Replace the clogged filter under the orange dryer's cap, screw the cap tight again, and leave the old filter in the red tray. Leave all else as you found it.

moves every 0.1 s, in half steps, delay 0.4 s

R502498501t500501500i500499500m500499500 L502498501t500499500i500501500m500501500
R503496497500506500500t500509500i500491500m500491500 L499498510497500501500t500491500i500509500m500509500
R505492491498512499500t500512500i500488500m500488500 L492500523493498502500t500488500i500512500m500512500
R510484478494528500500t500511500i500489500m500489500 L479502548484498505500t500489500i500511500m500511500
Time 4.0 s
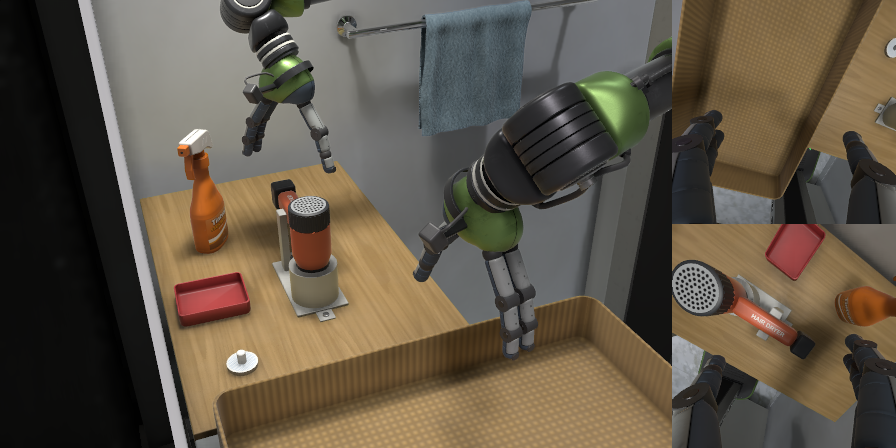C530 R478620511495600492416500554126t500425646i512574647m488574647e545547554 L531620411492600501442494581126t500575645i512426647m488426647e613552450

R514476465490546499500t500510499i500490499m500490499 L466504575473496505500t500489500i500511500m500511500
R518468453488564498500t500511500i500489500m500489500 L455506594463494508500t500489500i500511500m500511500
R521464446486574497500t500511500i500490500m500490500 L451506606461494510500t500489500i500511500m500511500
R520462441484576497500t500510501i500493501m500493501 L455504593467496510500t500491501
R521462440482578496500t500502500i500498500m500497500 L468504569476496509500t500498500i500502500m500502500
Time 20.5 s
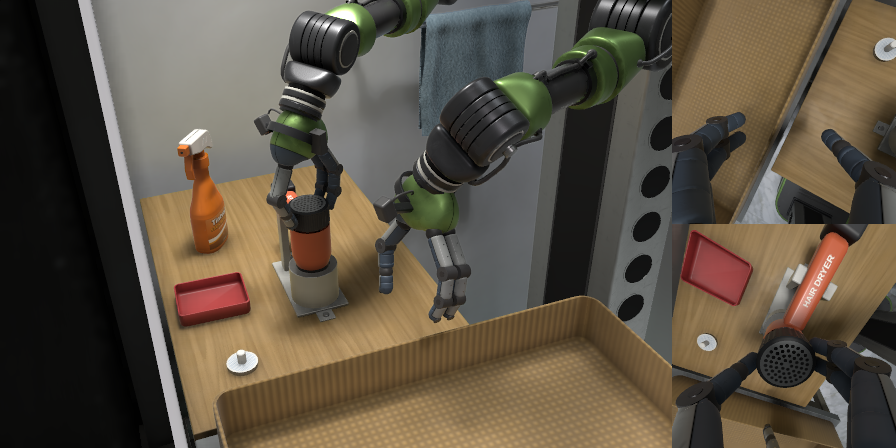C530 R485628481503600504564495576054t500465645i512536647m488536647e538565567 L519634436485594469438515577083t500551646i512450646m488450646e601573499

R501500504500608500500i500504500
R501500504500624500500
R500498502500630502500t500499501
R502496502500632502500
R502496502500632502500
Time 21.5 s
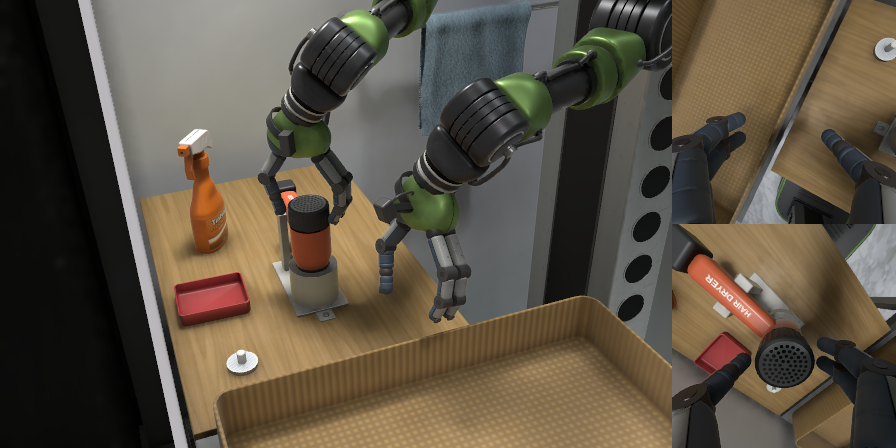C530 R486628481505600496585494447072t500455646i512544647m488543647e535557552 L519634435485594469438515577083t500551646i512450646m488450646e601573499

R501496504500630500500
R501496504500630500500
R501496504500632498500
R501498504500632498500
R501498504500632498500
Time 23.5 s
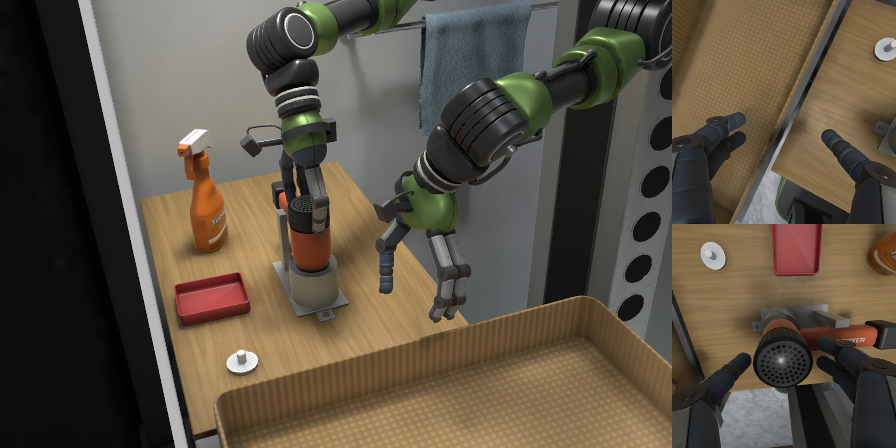C530 R485628482499600506484494599071t500455646i512544647m488543647e533564566 L519634436485594469438515577083t500551646i512450646m488450646e601573499

R502498500
hold
hold
hold
Rt500504500i500495500m500495500
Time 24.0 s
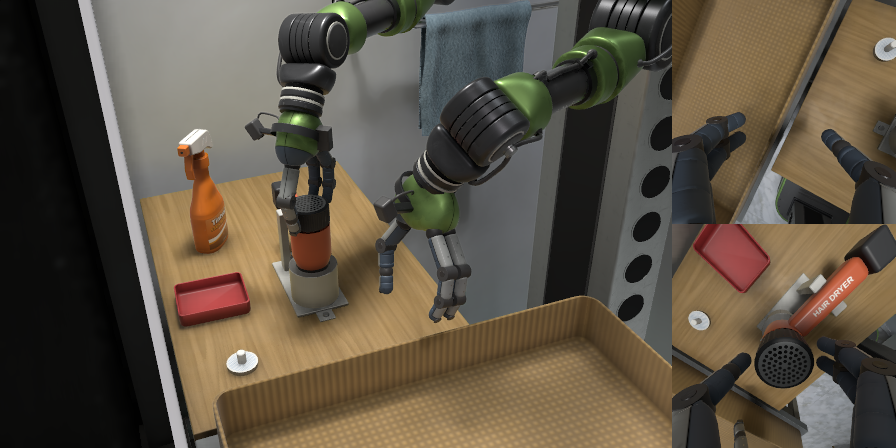C530 R485628481502600504541495591071t500455646i512544647m488543647e537566568 L519634436485594469438515577083t500551646i512450646m488450646e601573499

hold
R502498502500498500500t500505500i500495500m500495500
Rt500505500i500495500m500495500
R502498502500496500500t500505500i500495500m500495500
Rt500505500i500495500m500495500
R501500504500494500500t500505500i500495500m500495500
R501500504500488500500t500500499i500495500m500495500
R502500502500470500500t500507498i500495499m500495499
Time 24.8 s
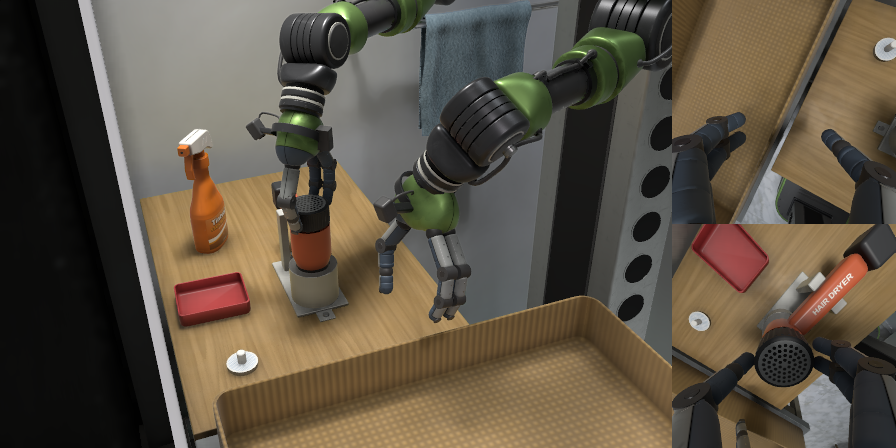C530 R486628481502600504540495591058t500461646i512537647m488537647e537566568 L519634436485594469438515577083t500551646i512450646m488450646e601573499

R502498502500448500500t500521495i500485497m500485497
R502498502500418500500t500534488i500476493m500477493
R502498502500392500500t500536487i500473492m500473492
R502498502500376500500t500536487i500471491m500471491
R500496502500370500500t500534487i500470491
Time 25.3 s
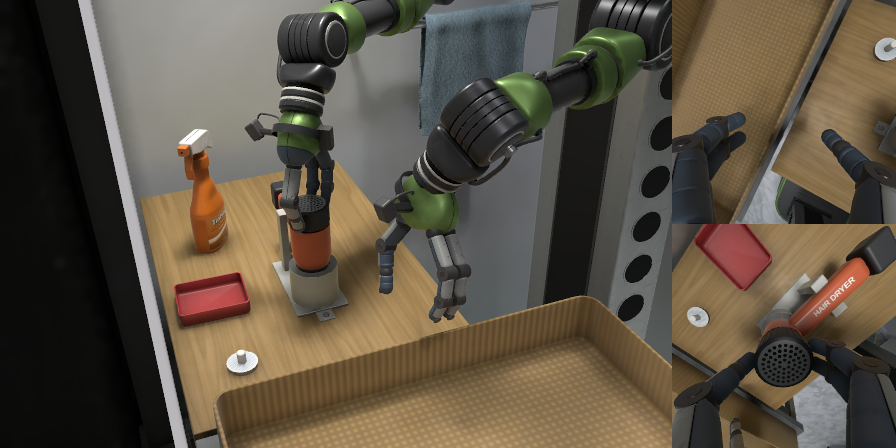C530 R486628481502600505529495595053t500463645i512534647m488533647e537565568 L519634436485594469438515577083t500551646i512450646m488450646e601573499

R500496502500368500500
R502498502500368498500
R502496502500368498500
R502496502500368498500
R502496502502368498500
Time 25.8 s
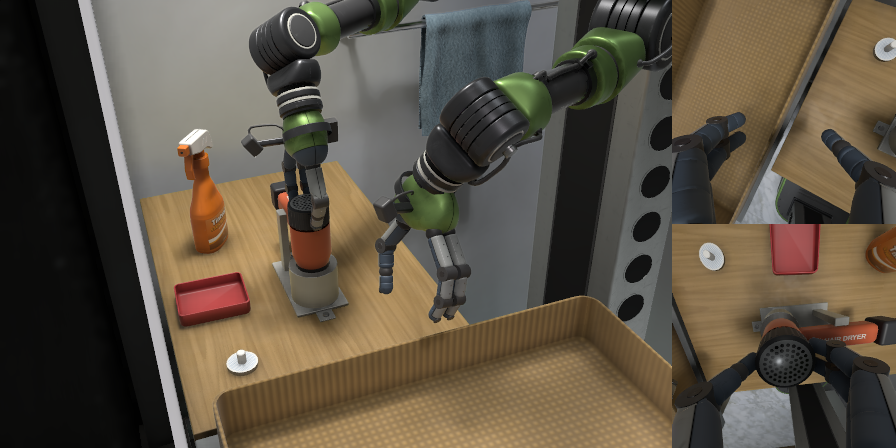C530 R486628482497600505449494586050t500466644i512534647m488533646e529561562 L519634436485594469438515577083t500551646i512450646m488450646e601573499

R499496504502368498500
R501496504502368498500
R501496504502368500500
R501496504502368500500
R501496504502368500500
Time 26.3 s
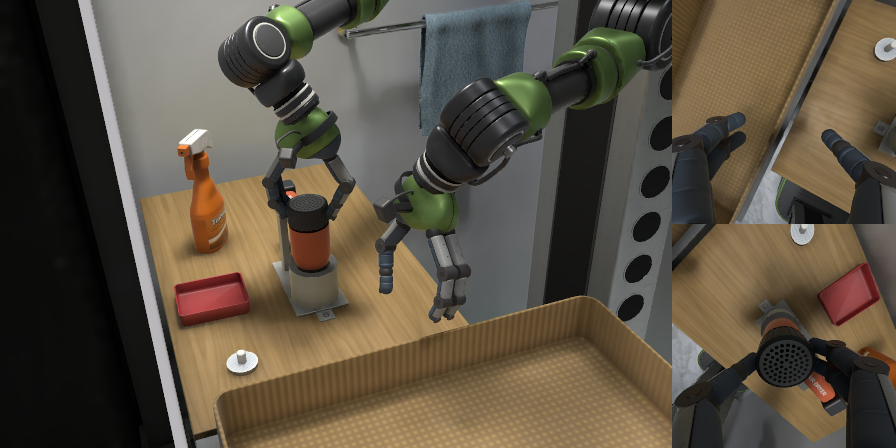C530 R486628481494600500400494494050t500466644i512534647m488533646e521550549 L519634436485594469438515577083t500551646i512450646m488450646e601573499

R499496504502368500500
R499496504502368500500
R499496504502368500500
R502496502502368502500
R502496502502368502500
